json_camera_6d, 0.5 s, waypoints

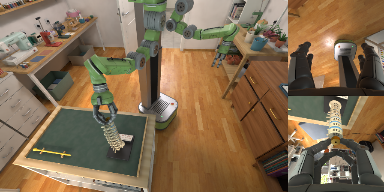R -174 116 613, 8 94 33, 100 -8 0, 18, tips 18 -17 147, 18 17 146, -18 6 143, -18 -7 143. L 637 -294 1109, 6 69 73, -63 59 -51, 126, tips 18 74 147, 18 -74 147, -18 -74 147, -18 74 147. Base. Camera 877, -6 -69 -72
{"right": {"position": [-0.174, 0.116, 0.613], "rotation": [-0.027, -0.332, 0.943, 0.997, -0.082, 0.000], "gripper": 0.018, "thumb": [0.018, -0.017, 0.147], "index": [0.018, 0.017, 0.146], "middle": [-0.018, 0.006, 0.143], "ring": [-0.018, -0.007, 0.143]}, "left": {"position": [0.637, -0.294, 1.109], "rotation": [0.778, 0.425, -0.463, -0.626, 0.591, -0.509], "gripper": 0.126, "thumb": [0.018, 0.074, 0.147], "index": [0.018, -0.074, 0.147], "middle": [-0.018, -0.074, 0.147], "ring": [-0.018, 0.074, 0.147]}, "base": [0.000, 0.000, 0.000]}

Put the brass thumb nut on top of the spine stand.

{"right": {"position": [-0.173, 0.120, 0.614], "rotation": [-0.112, -0.484, 0.868, 0.989, -0.137, 0.051], "gripper": 0.022, "thumb": [0.018, -0.019, 0.147], "index": [0.018, 0.018, 0.147], "middle": [-0.018, 0.007, 0.143], "ring": [-0.018, -0.008, 0.143]}, "left": {"position": [0.637, -0.294, 1.109], "rotation": [0.778, 0.425, -0.463, -0.626, 0.591, -0.509], "gripper": 0.126, "thumb": [0.018, 0.074, 0.147], "index": [0.018, -0.074, 0.147], "middle": [-0.018, -0.074, 0.147], "ring": [-0.018, 0.074, 0.147]}, "base": [0.000, 0.000, 0.000]}
